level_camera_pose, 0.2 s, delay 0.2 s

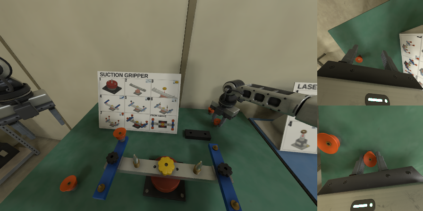R 317 422 400, 0 100 0, 52 0 -85, 33. L -381 281 239, 0 100 0, 65 0 76, 68. Base. Head 5 38. Camera 453, 0 61 79, 100 0 0
R579605350500600500552500415033 L405570310500600500565500576068 B500500500 E500500

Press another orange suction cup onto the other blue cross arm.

R579601349500600500552500415028
